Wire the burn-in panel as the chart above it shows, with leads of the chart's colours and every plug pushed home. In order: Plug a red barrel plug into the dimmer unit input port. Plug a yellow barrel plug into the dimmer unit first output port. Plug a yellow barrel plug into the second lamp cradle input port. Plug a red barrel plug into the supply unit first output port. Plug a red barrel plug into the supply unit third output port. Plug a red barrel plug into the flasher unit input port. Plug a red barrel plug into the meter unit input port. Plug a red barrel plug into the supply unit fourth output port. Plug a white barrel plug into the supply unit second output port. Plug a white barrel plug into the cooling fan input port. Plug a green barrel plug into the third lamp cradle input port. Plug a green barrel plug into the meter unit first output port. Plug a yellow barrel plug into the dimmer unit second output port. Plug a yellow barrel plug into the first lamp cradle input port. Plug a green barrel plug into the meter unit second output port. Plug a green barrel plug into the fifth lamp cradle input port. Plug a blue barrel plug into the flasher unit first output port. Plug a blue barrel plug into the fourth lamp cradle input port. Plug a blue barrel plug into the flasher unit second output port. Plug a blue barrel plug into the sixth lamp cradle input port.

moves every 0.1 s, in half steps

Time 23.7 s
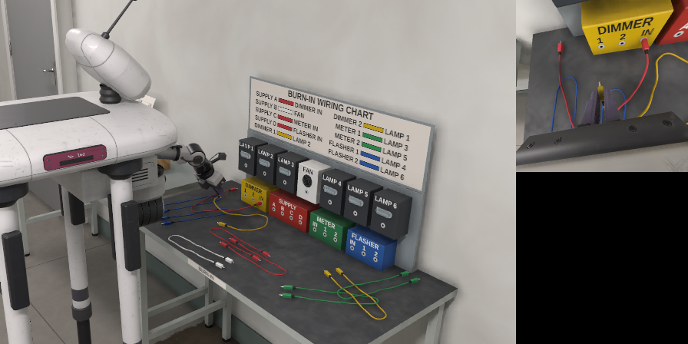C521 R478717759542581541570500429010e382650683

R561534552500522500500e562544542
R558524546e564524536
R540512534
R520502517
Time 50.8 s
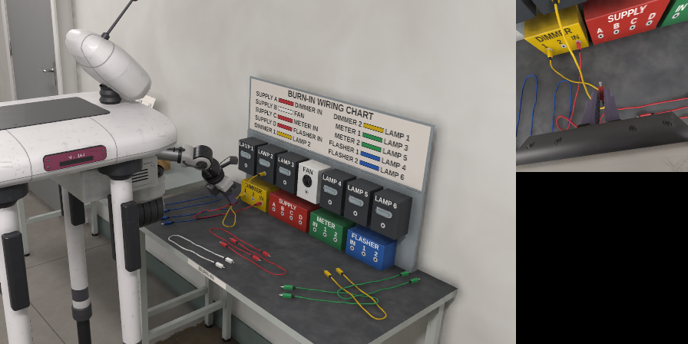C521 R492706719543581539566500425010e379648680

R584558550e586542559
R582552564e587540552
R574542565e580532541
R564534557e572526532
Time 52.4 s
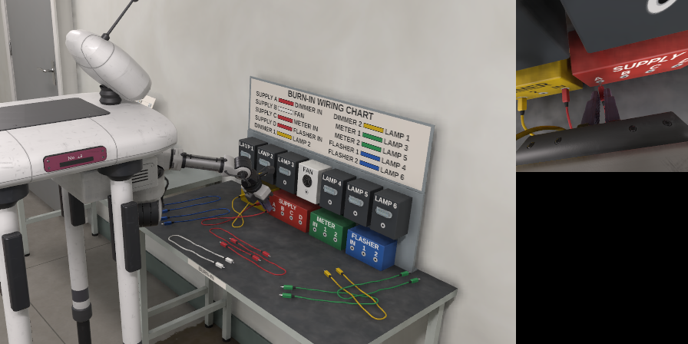C521 R523721741544581538567499426010e411660696

R523500519e529496506
R524500521
R523500519
hold
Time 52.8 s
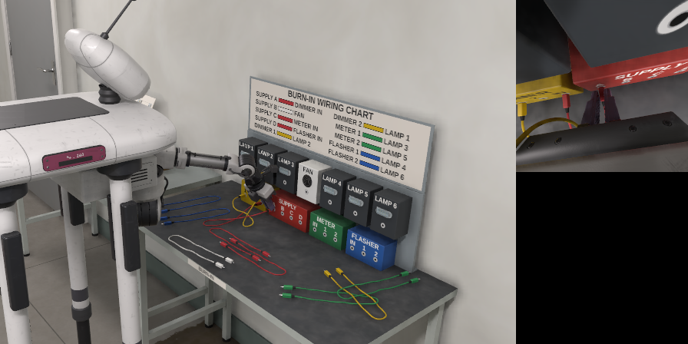C521 R524721743542583537567499426010e415659697

R511500509
R506500505
hold
hold
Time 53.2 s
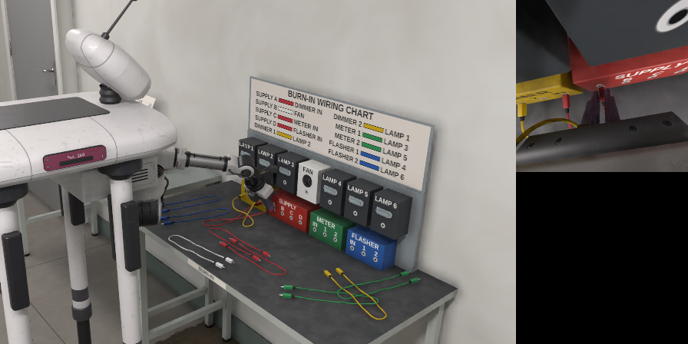C521 R524721743543582538567499426010e414659697

R500500500500500500500
hold
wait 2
R502500501500500500515
hold
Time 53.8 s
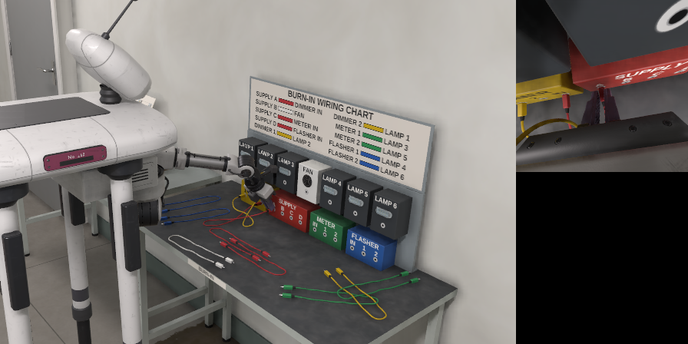C521 R524721743543582538567499426010e414659697

hold
hold
R500502500
hold
R498500499
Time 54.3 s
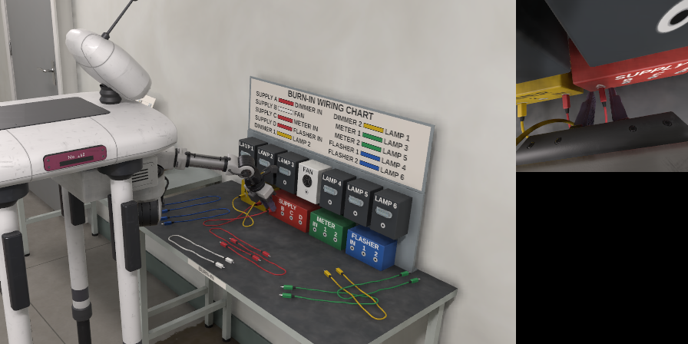C521 R524721743543582538567499426025e414659697

R489486491501500498500
R476468479
R456452463
R437448444e428458476
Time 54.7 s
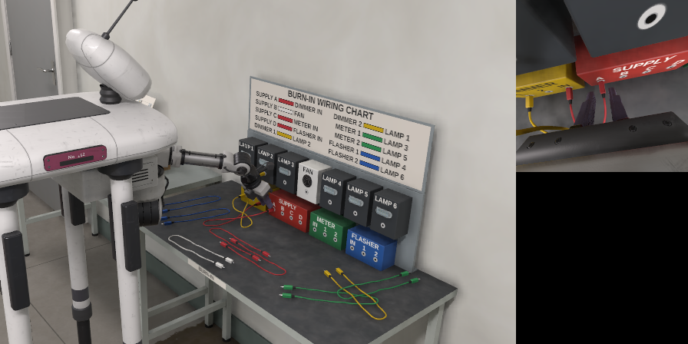C521 R520716739543582538567499426025e408656696

R422446431e413454466
R411448422500500500500e406458457
R412450415500506500500e402464449
R420452409500514500500e407464443
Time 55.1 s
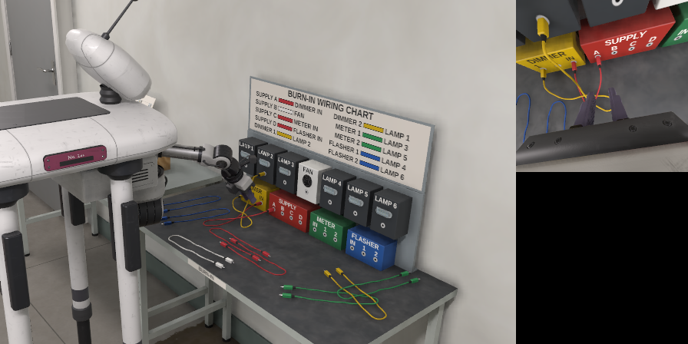C521 R504705724544581539566500425025e390648687

R464462412499534502500
R516476416497556500500
R552492423497570500500
R556504424498574499500e520534520
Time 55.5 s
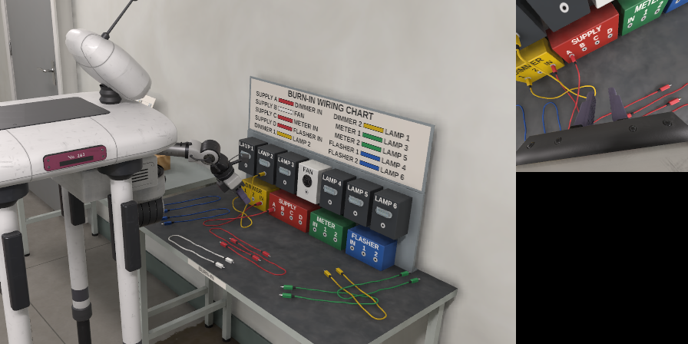C521 R503699707554581522539500408025e382648683

R550516425500574500500
R542530425500574500500
R535538425498574499500
R529540425498572499500e540562524
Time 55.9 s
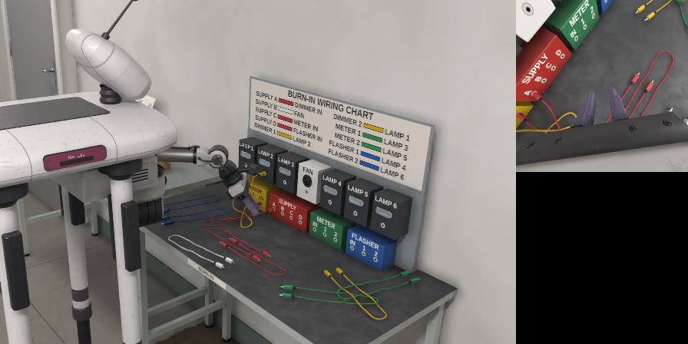C521 R512704692558581493489500401025e389658688

R521536426498572499500e549552523
R515532429500572500500e550548521
R510534438500568500500e547546519
R508538447500560500500e551536517
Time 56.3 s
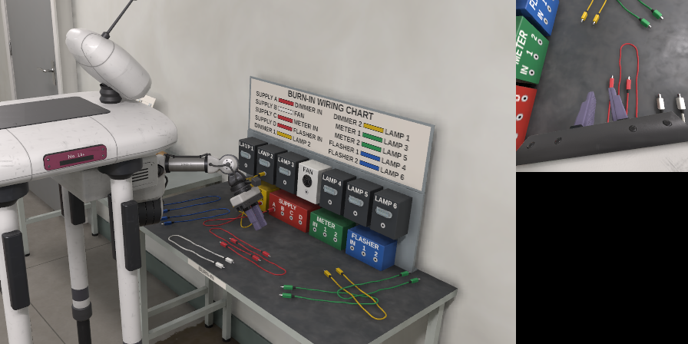C521 R516711678548581467443500418025e398668692

R507546461500544500500
R508542475500530500500
R506528487
R504514495500506500500
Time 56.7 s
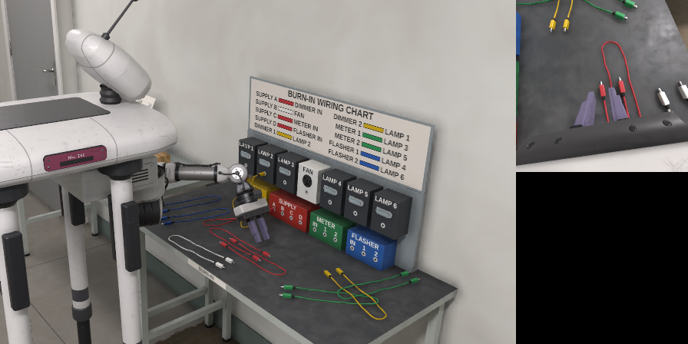C521 R517719672539581456426500433025e405674694

hold
R499500502
hold
R503504500
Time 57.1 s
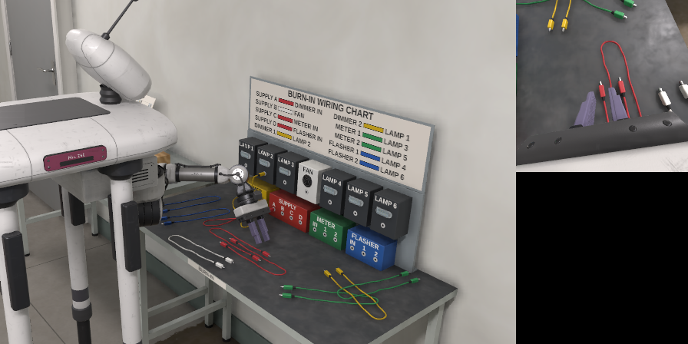C521 R517720672539581456425500434025e405675694

R508520496
R511534493502500501500
R508536494e507510501
R505528497e507506501
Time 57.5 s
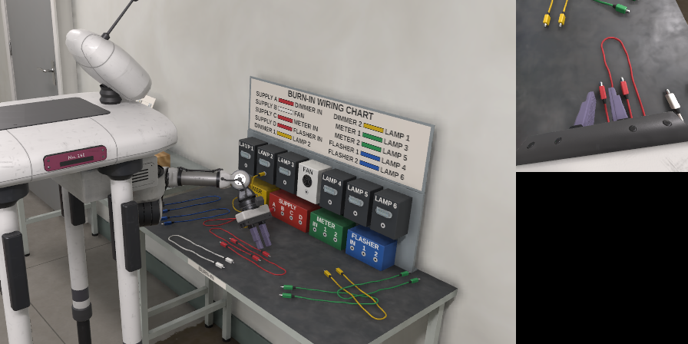C521 R519725671538582456425500434025e407677694

R503518500e503506500
R500512500e498506499
Re496502499
hold
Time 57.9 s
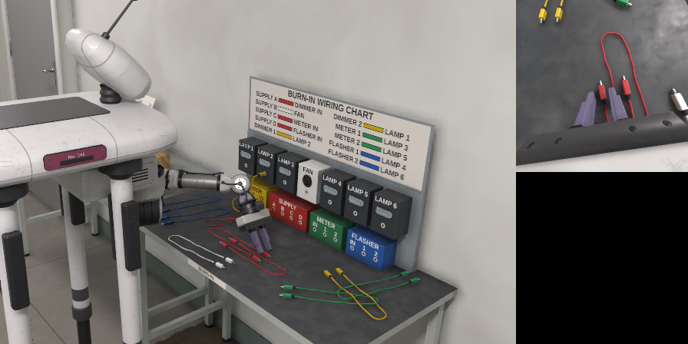C521 R519728671538582457425500434025e407678694

hold
hold
R500500500500500500475
hold
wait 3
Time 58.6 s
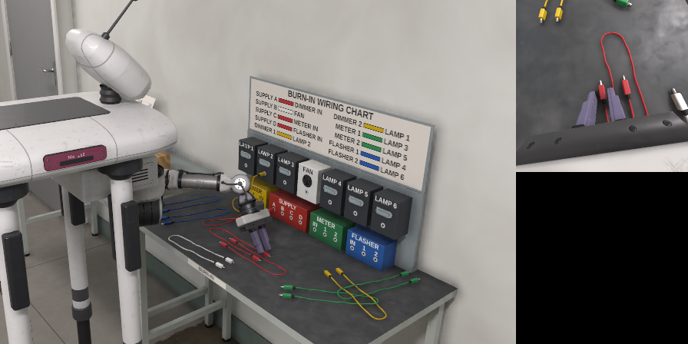C521 R519728671538582457425500434014e407678694

hold
hold
hold
R500492500
R498470499500498500500
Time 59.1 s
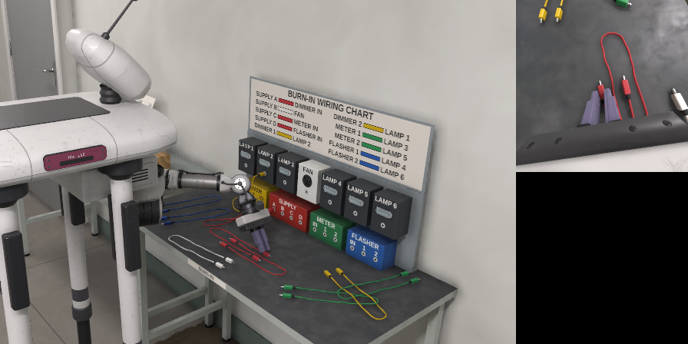C521 R519727671538582457425500434010e407678694

R499446502500490500500
R501426508500474500500e474456499
R504424519500458500500e469442497
R507436529500444500500e464442493
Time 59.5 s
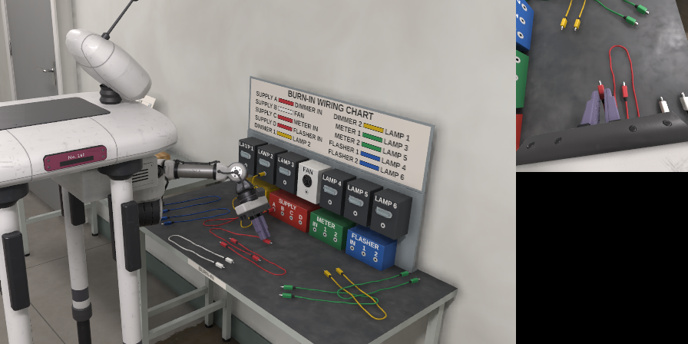C521 R519714673545582464437500422010e403670694

R506454536500434500500e464446490
R501470543501430498500e462442486
R495482543501428498500e468442486
R488490545500428500500e470446485
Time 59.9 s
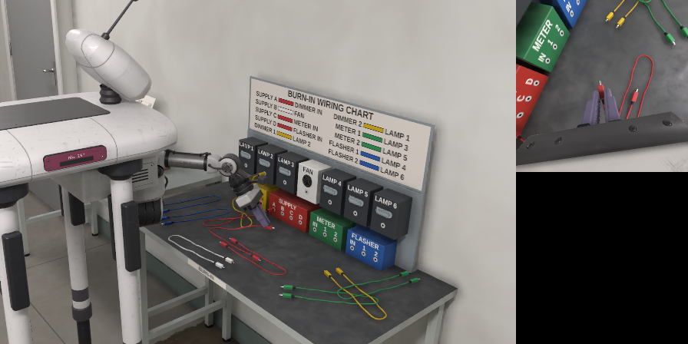C521 R519707681557581488479500402010e396658692

R481496547500428500500e478452486
R476500547500430500500
R470498548500430500500
R464498546500428500500
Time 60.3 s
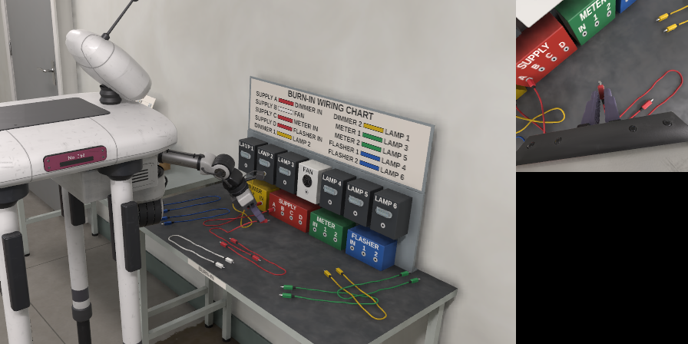C521 R515707690556581516527500404010e393651689

R469502549500432500500
R491518560500440500500
R522536571500454500500e555514525
R556550576e574522531
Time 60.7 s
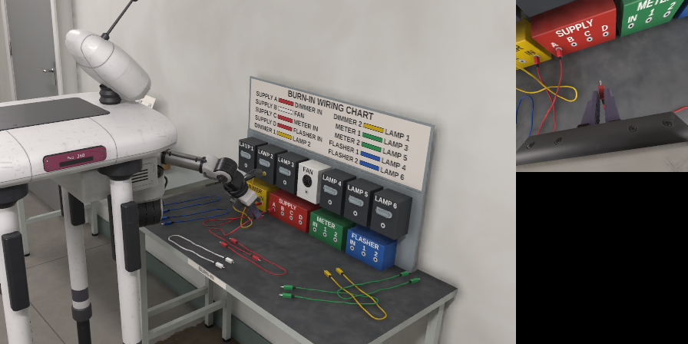C521 R513710701545581536563499423010e398651692

R576552574502492501500
R578546569
R569536558
R553524542e548520512
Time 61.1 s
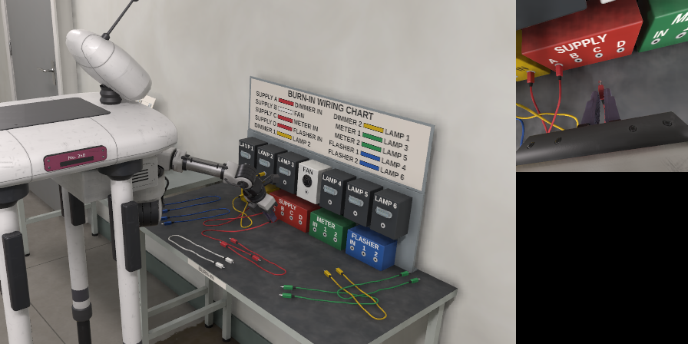C521 R527719716543582539567500425010e413658697

R535516527e536510507
R517508511e516506503
Re503500500
R502500501
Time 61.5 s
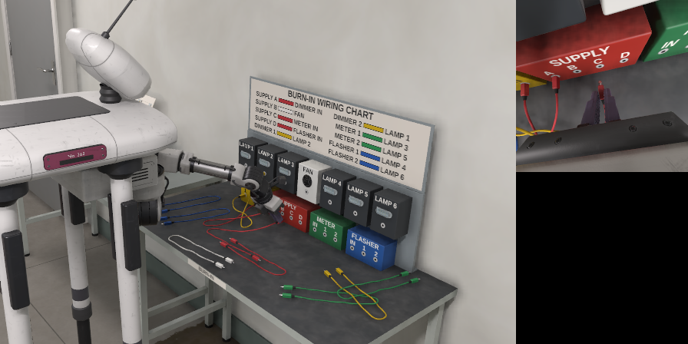C521 R531722719543581539566500425010e417659698

hold
hold
R512498502
R525496508498500499500e523494504
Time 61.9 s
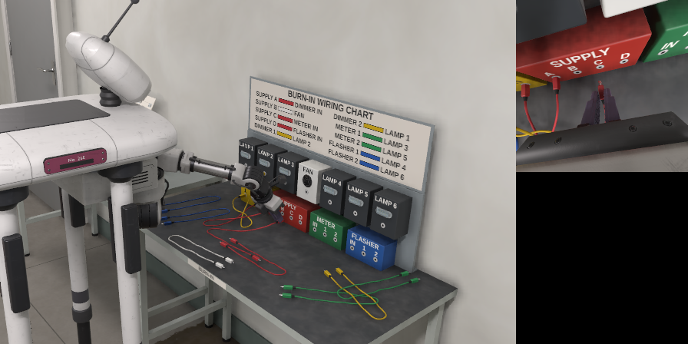C521 R532721720543581539566500425010e418659698

R529494512
R522496514
R520502514
R522500521
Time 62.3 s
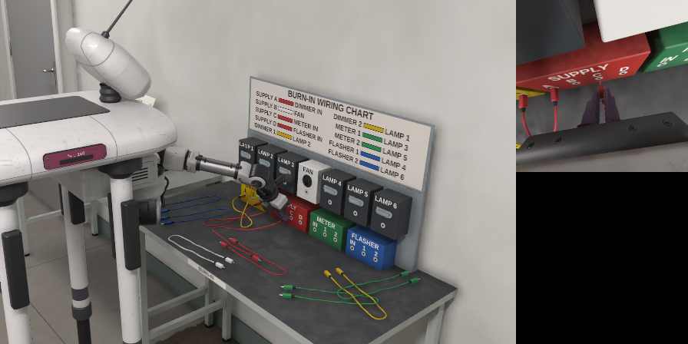C521 R537721722544581538566499425010e423658698

R523500519
R524498521
R523500519
R518500515
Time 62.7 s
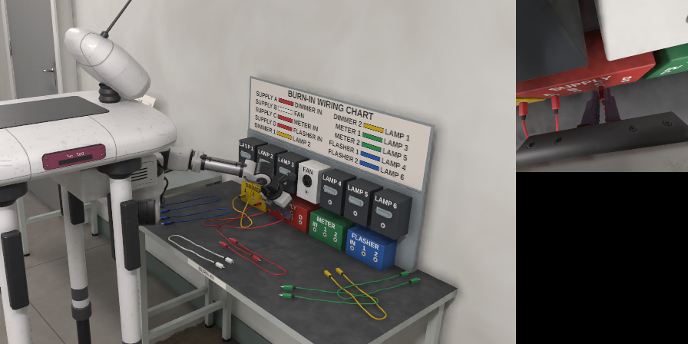C521 R539721725542583537566500425010e426659699

R512500510
R508500506
R506500505
hold
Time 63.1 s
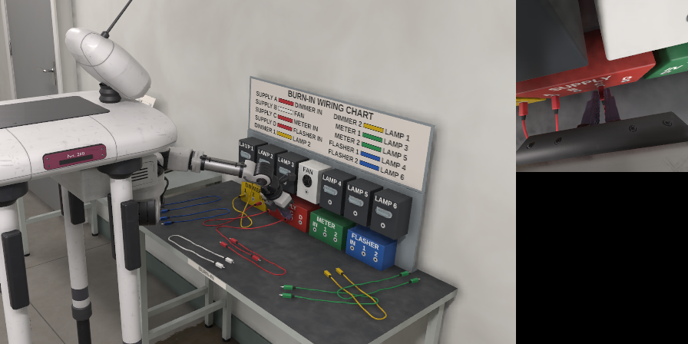C521 R539721725543582537566500425010e426659699

hold
R500500500500500500500
hold
hold
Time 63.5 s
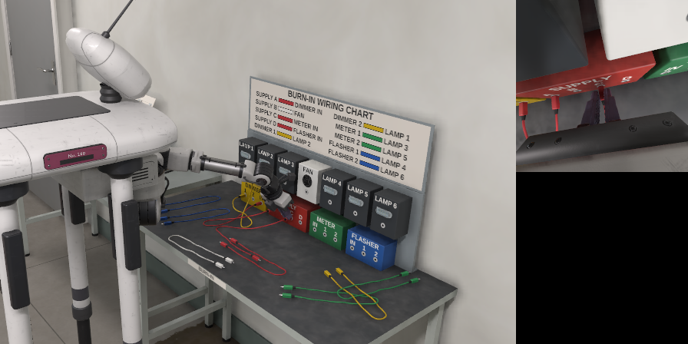C521 R539721725543582537566500425010e426659699

hold
R502502501500500500514
hold
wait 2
R500500500
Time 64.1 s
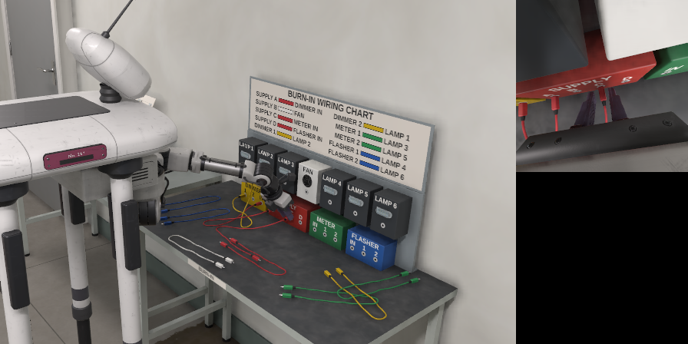C521 R540721725543582537566499425024e426659699

hold
R497494497501500498500
R488480490503500497500
R474464475
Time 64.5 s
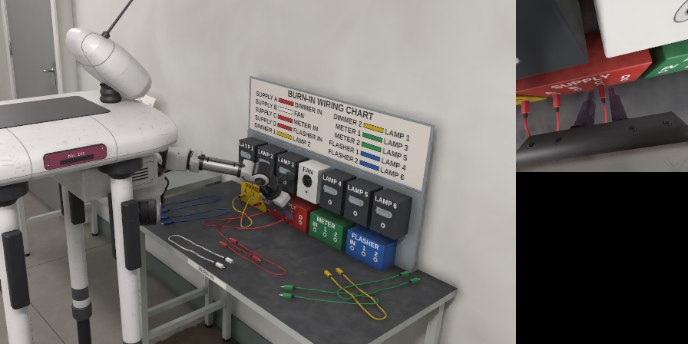C521 R538718723544581538566500425024e424659699

R451452459e451466493
R434448442e432458487
R419450432e419458481
R411454425500496500500e420466477
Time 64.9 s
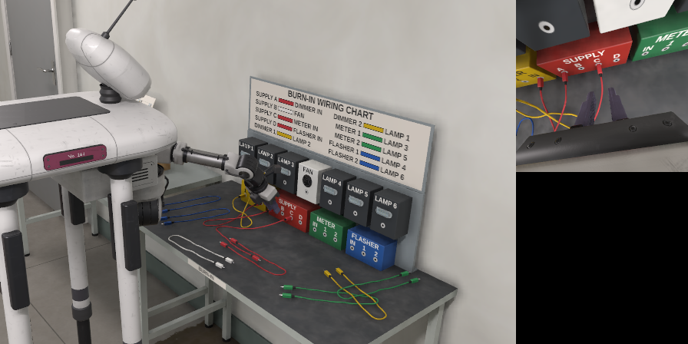C521 R525708711544581539566500425024e412652696

R412454431499484502500e433466477
R420456443499470502500e456464481
R442472467499452502500e498466493
R462488489500438500500e536470504
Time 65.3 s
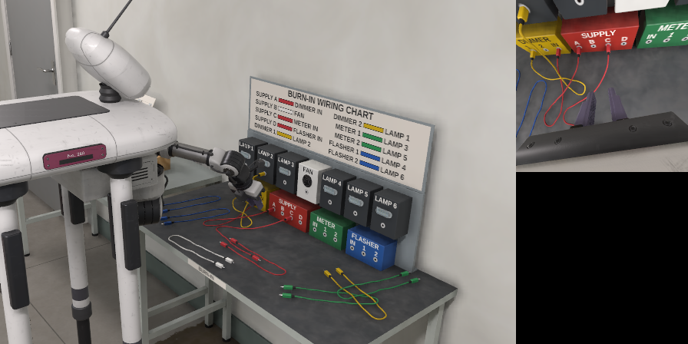C521 R510701701533581548582499443024e402645692

R474504499500430500500e562480513
R473514498500430500500e566490514
R471522491499430502500e571502515
R472528484499430502500e572508514
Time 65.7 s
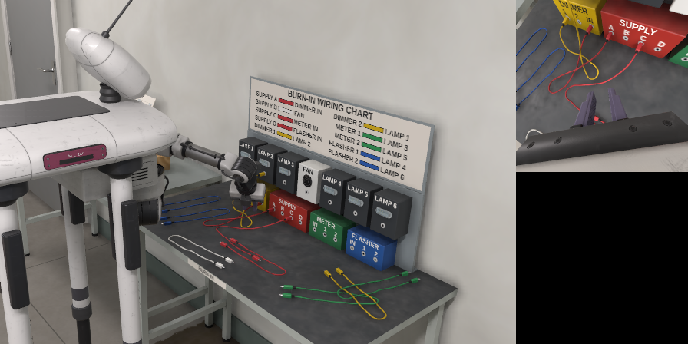C521 R505704700507582557599499489024e415643695

R471530478502430501500e575506511
R471528473502430501500e577486502
R472524466500430500500e573462494
R473526461500430500500e569470493
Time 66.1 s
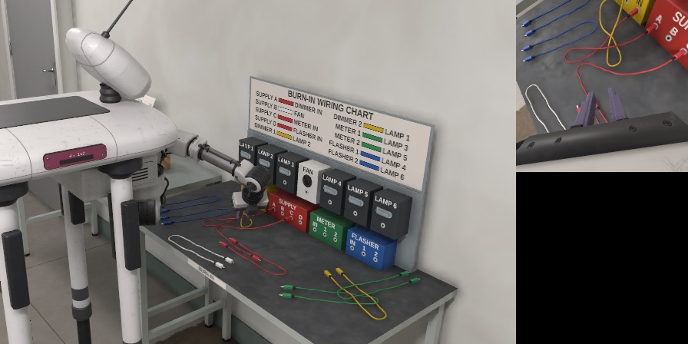C521 R499710695479582554593499536024e429640696

R477532459500436500500e559488495
R481540463500446500500e551496496
R485542474500462500500e537500497
R488538487500474500500
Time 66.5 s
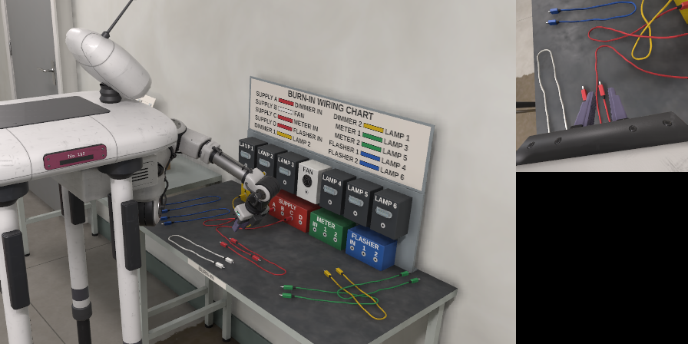C521 R495718688462581544576500565024e439638695

R492524494
hold
hold
R499504502
R494520510
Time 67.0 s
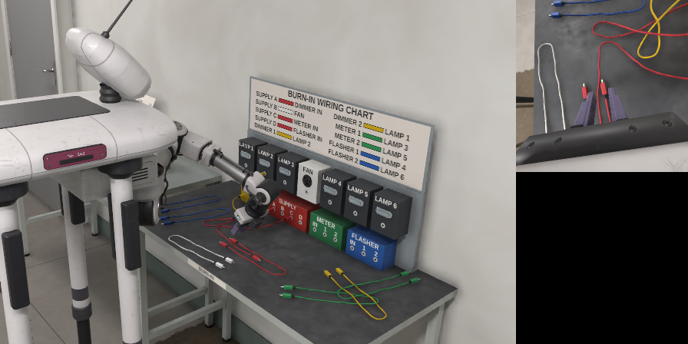C521 R495720688461582543573500568024e440640696

R489536517499500502500
R490538515
R494532508
R497522503
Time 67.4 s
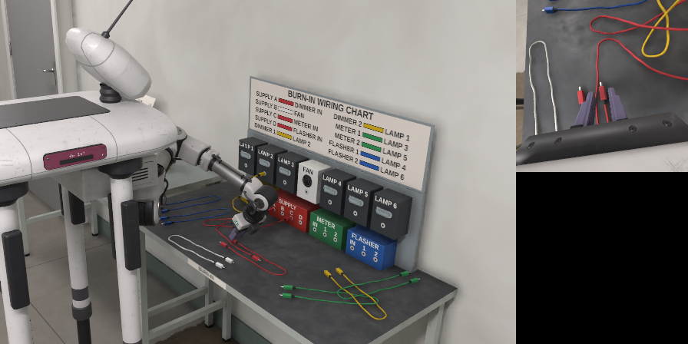C521 R493727690460582542573501568024e439644697

R499514502
R502508501
hold
hold
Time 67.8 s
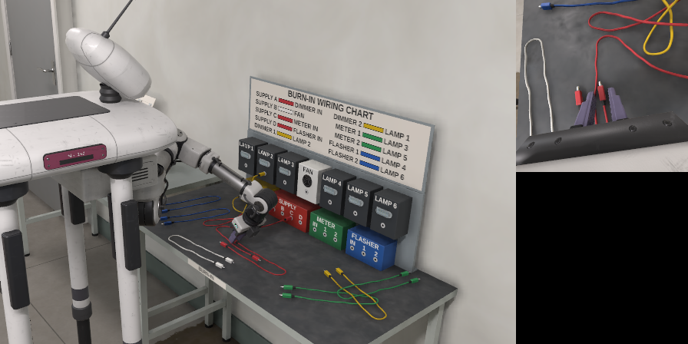C521 R493729691460582542573500568024e440646697

hold
R500500500500500500476
hold
hold
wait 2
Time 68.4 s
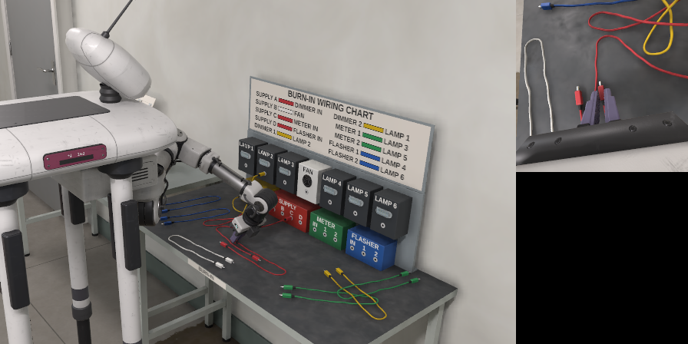C521 R493729691460582542573500568010e440646697

hold
R498486499
R500464497501502498500e494474495
R511436493501510498500e495456490
R532416487502524501500e506448487
